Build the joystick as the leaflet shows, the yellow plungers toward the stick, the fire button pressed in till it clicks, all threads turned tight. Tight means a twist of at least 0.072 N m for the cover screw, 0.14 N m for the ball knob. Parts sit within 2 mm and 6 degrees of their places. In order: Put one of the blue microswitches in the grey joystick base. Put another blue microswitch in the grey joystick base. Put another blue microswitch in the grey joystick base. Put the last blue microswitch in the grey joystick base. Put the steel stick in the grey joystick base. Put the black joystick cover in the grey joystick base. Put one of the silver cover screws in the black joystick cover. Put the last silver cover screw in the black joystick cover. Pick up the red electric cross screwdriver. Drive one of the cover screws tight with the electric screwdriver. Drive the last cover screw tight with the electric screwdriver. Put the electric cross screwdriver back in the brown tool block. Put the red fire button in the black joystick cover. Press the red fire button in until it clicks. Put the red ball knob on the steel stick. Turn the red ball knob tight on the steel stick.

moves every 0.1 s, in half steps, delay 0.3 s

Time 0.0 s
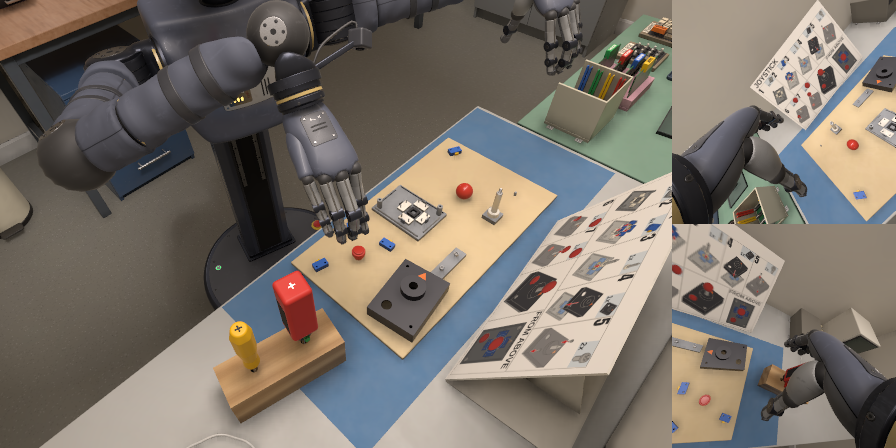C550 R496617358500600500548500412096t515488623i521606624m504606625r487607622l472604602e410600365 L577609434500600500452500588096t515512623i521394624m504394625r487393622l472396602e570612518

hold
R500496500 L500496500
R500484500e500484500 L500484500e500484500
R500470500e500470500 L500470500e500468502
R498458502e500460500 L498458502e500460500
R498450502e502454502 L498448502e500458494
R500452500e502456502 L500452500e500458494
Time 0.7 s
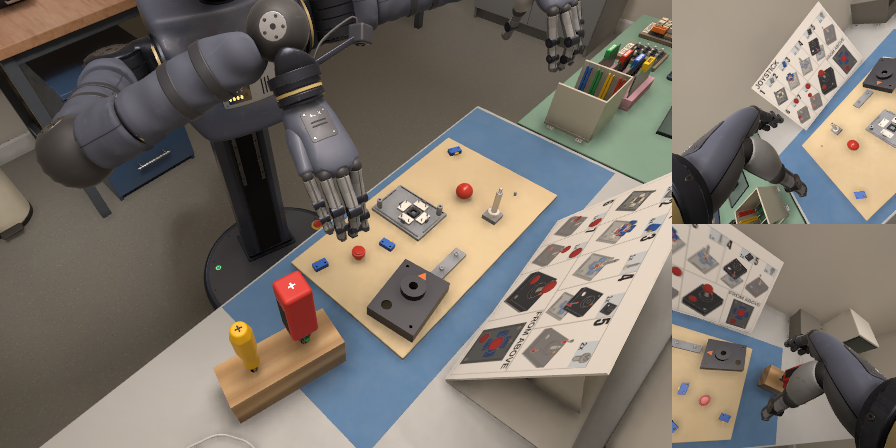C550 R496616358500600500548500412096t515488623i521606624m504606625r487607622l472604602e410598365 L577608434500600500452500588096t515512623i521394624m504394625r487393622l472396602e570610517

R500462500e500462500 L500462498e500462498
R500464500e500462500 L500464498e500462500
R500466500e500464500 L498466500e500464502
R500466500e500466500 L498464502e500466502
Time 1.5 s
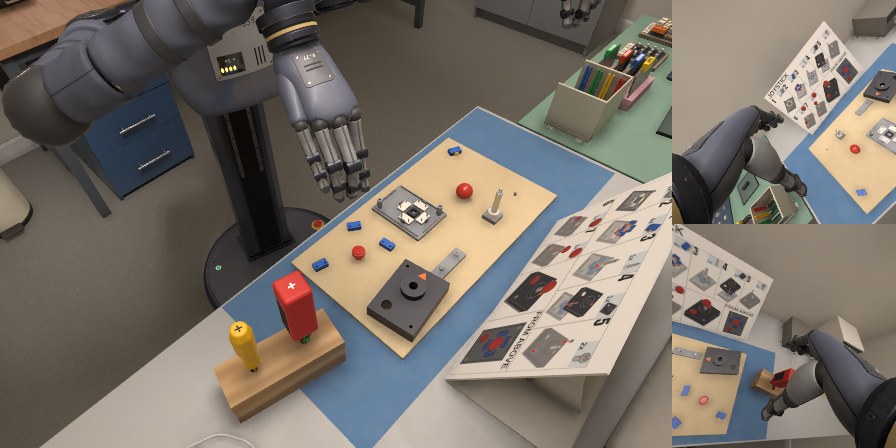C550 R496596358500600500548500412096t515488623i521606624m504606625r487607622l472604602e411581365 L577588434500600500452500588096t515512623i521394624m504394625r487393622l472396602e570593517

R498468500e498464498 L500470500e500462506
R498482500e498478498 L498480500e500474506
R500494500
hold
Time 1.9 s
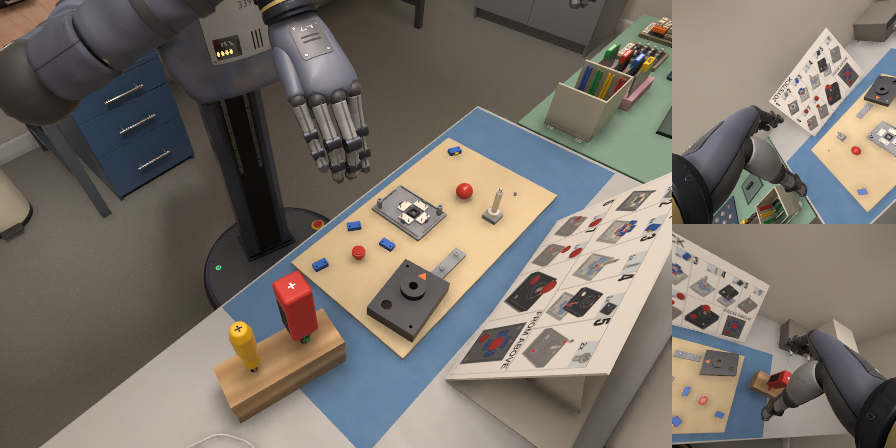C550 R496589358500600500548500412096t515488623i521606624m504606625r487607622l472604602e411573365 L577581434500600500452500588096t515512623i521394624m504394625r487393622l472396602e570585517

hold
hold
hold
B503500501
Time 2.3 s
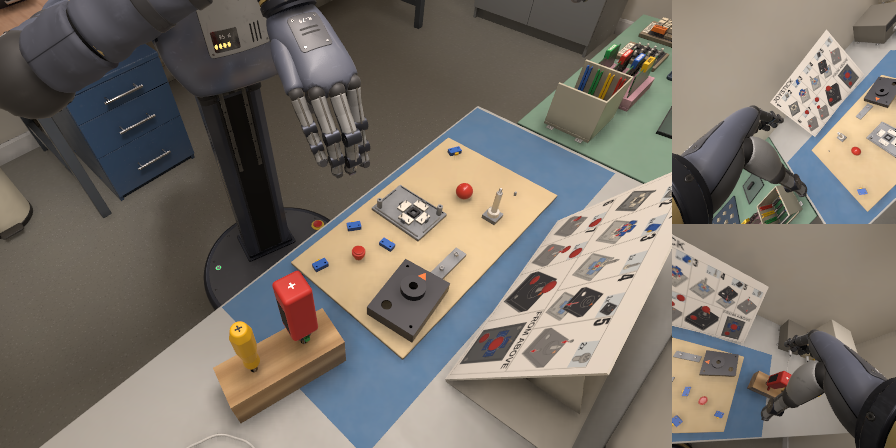C550 R496587358500600500548500412096t515488623i521606624m504606625r487607622l472604602e410570365 L577579434500600500452500588096t515512623i521394624m504394625r487393622l472396602e570581518

B513500506
B523500510
L506504492 B524500511
B514500507
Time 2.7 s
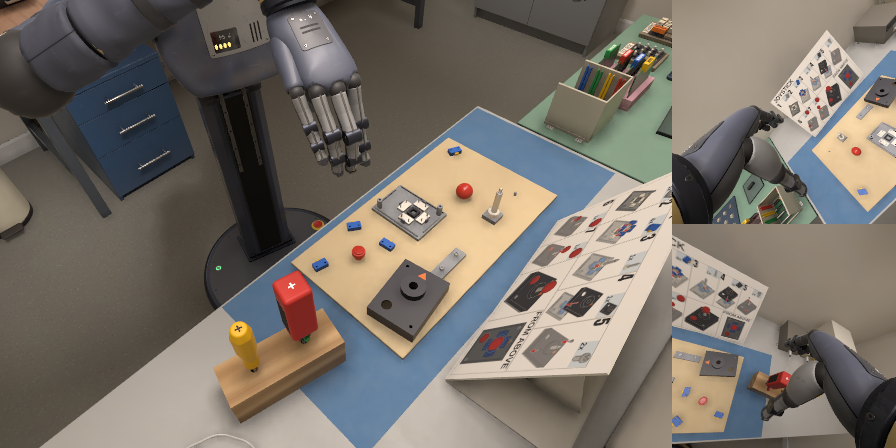C550 R496587358500600500548500412096t515488623i521606624m504606625r487607622l472604602e411570364 L577579434500600500452500588096t515512623i521394624m504394625r487393622l472396602e570581517

B504500510
B500500523
R489490519 B500500541
L499496510 B500500554
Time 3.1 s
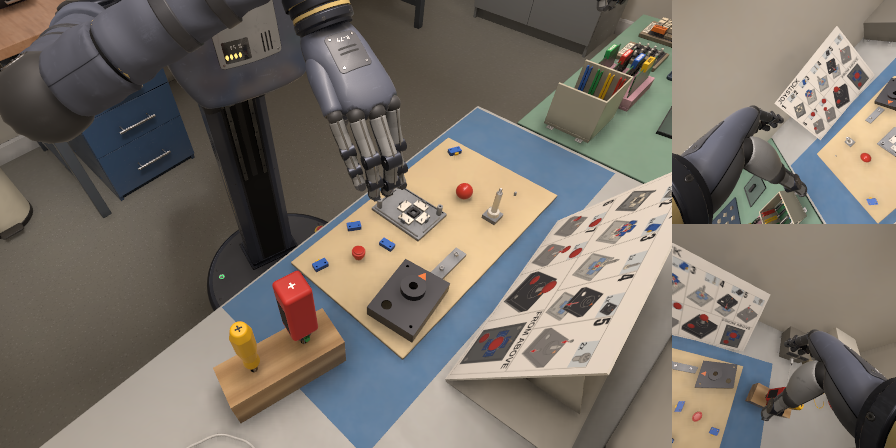C550 R505589350499600501550501414096t515488623i521606624m504606625r487607622l472604602e418570356 L585580428500600501450499586096t515512623i521394624m504394625r487393622l472396602e574581514

R512504497 L510506499 B501500560
B502500557
B502500548
R492496502 B501500532
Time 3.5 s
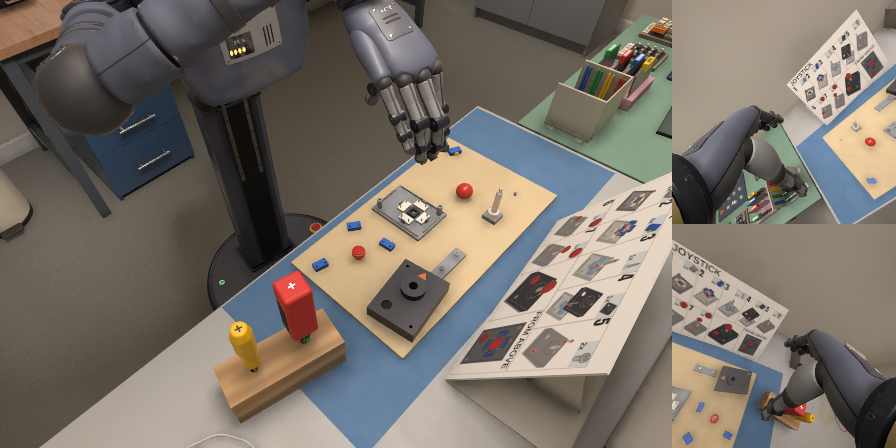C550 R520587363500600500561500421096t515488623i521606624m504606625r487607622l472604602e432570355 L587579451500600500438500579096t515512623i521394624m504394625r487393622l472396602e569581529

B500500514
R492500496 L496498494
R496502492
hold
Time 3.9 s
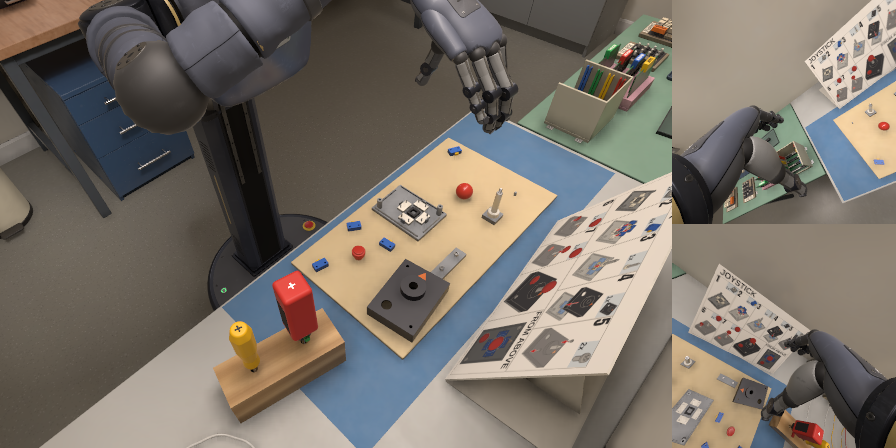C550 R535587373500600500571500429096t515488623i521606624m504606625r487607622l472604602e451570355 L591579470500600500429500571096t515512623i521394624m504394625r487393622l472396602e560582547

hold
hold
hold
hold
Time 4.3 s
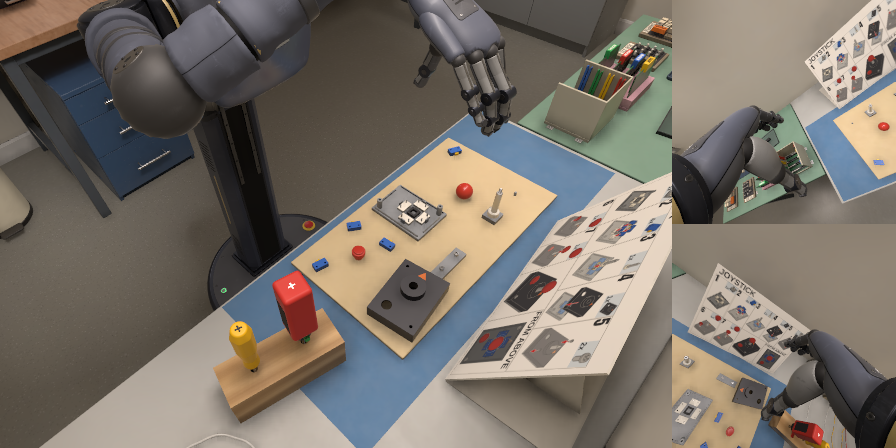C550 R534587373500600500571500430096t515488623i521606624m504606625r487607622l472604602e451570355 L591579469500600500429500570096t515512623i521394624m504394625r487393622l472396602e560582547

hold
hold
Li498500500m500512501r500507501l500501501
Li496500500m500543488r500533498l502518507
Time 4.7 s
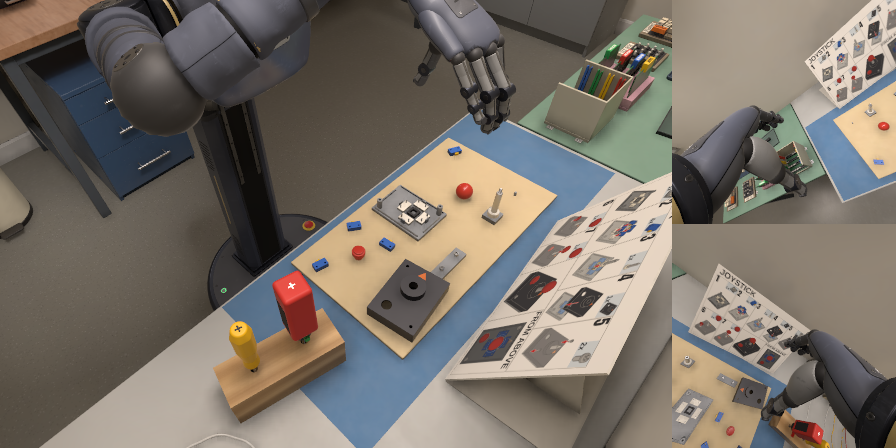C550 R534587373500600500571500430096t515488623i521606624m504606625r487607622l472604602e451570355 L590579469500600500429500570096t515512623i521394624m504394625r487393622l472396602e560582547

Li495500500m501559464r502562474l505549500
Lm502545454r502556453l507563474
Li498500500m502521464r503533451l505545454
Lm501505484r502508471l503517458
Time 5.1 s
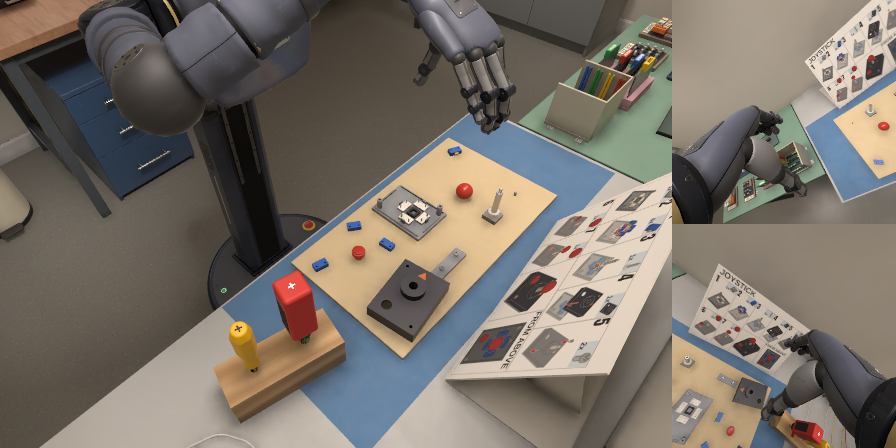C550 R534587373500600500571500430096t515488623i521606624m504606625r487607622l472604602e451570355 L591579470500600500429500570089t515512623i518395624m504423621r487414622l473406607e560582547

Lm501502493l500501479
Lm500501495l501500496
R490504496 L496508498500506500500t500493501i500507501m500500497r500499496l501500498
R471510489 L490526496500518500500t500488501i500511501
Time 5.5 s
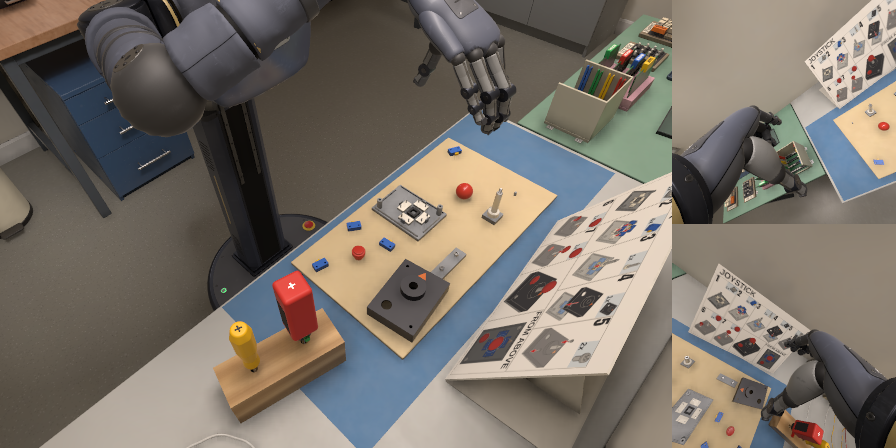C550 R534587373500600500571500430096t515488623i521606624m504606625r487607622l472604602e451570355 L591579469500600500429500570072t515512623i516395624m506456578r490461571l478461564e560582547

R447518477 L480548491500532500500t500487501i500512501l500499498
R425524470 L473568487500546500500t500487500i500513500
R414530466 L469580484500554500500t500487500i500514500
R410530463 L467582484500556500500t500487500i500513500
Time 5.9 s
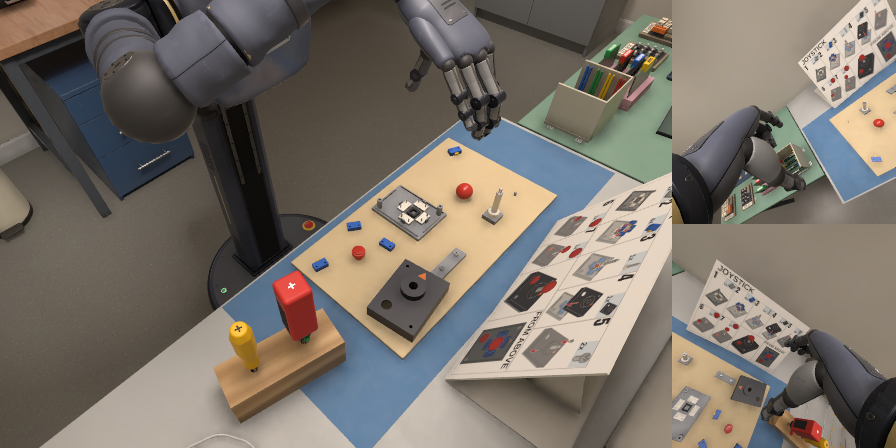C550 R532588372500600500571500430096t515488623i521606624m504606625r487607622l472604602e448571353 L590582469500600500433500575062t515506624i516402625m506456575r490460567l479461561e559583549

R410532461 L467584484500558500500t500487500i500513500
R412532464 L469584484498558500500t500489500i500510500
R412532464 L471586485498558502500t500492500i500505500
R412530464 L471584485500556500500t500499500i500503500
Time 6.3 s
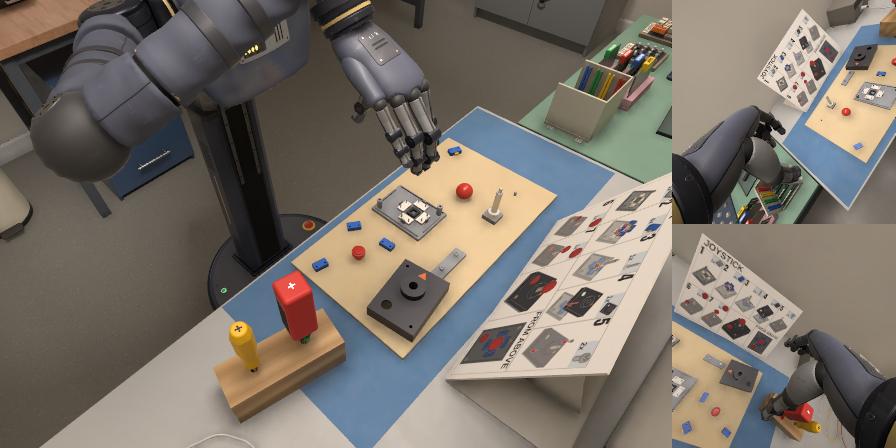C550 R511595363501600500571499430096t515488623i521606624m504606625r487607622l472604602e430577345 L582601465500600501472499596035t515488624i516420625m506456575r490460566l479461560e555587555

R410532463 L469584484500556500500t500498500i499501500
R410532463 L469584484500558500500t500494499i500508499m500500499r500500499l500500499
R410530463 L469584484500558500500t500499500i500501500l500501500
R412532464 L469584484500558500500t501492499i501508499m500500499l500500499
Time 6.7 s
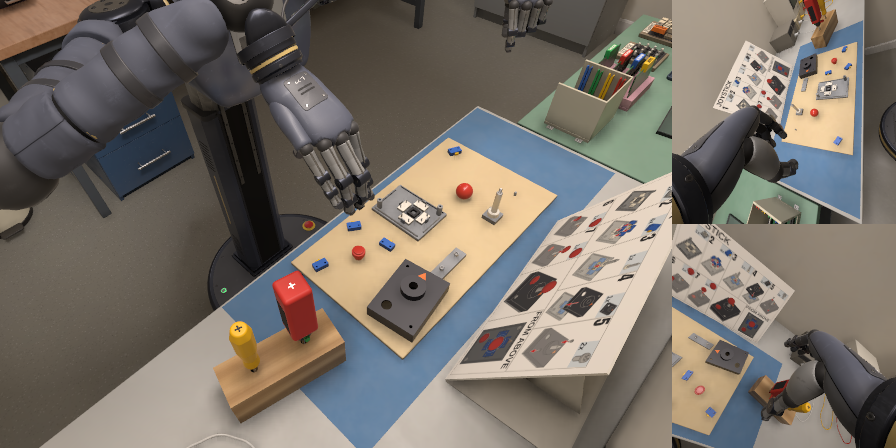C550 R491603355500600500571500430096t515488623i521606624m504606625r487607622l472604602e407584342 L576620462500600500516500599024t515480624i516427625m506456575r490460566l479461560e554589557

R412532464 L469586484498558500500t500502500i500497500m500500501l500500501e528512459
R412532464 L469586484498558500500i499497500m500500501e528512451
R412530464 L471584485500556500500r500500501
R412530464 L469584484500556500500
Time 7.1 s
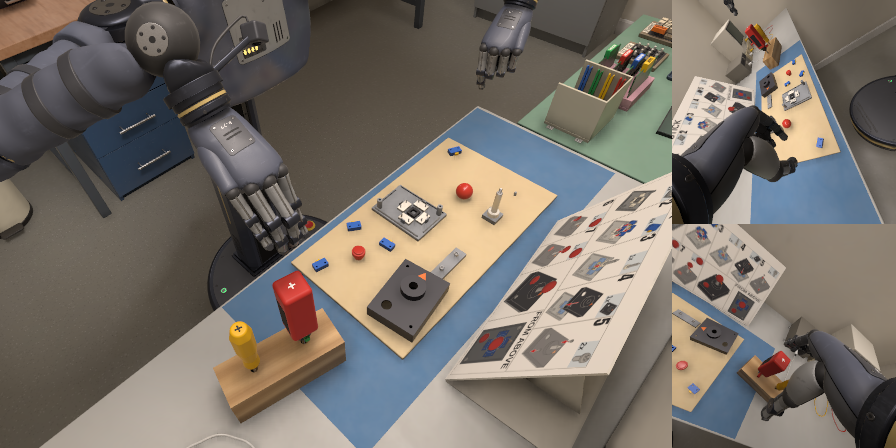C550 R471610346500600500571500430096t515488623i521606624m504606625r487607622l472604602e382589347 L569640458500600500558500582016t516475624i516432625m506456574r490460566l479461559e558592551

R424526468 L471582487500554498500
R443520477 L477578489500546498500l500500499
R465512486 L484566491500532500500
R486506493 L492550496500516500500
